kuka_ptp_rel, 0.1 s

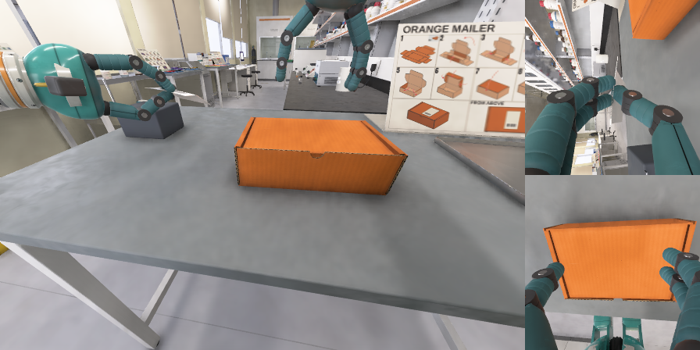R joints 115 47 -98 78 -65 73 -34, 551 -97 161, 4 8 -100, -11 -99 -9, 109, tips 0 -64 146, 12 63 147, -12 62 147. L joints 43 76 -50 112 36 6 38, 536 174 141, 65 -74 -16, -11 11 -99, 0, tips 0 8 145, 12 -5 147, -12 -6 146. Torso joints 472. Base. Head 0 34. Camera 196 0 192, 83 0 -56, 0 -100 0

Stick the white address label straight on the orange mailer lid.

R: PTP_REL {A1 0.02, A2 0.02, A3 0.00, A4 0.05, A5 -0.01, A6 -0.01, A7 0.03}
R: GRIP(109.6)
L: PTP_REL {A1 -3.40, A2 -3.61, A3 4.22, A4 2.85, A5 -1.32, A6 -4.82, A7 -1.58}
